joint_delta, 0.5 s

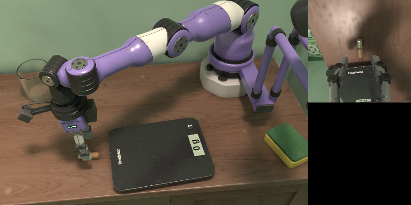R joints -36 74 18 58 94 158, 372 231 53, -11 0 -99, -1 -100 0, 45. Camera 267 673 623, -6 -69 -72, -100 10 0

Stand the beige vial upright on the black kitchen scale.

R519596398416542561500
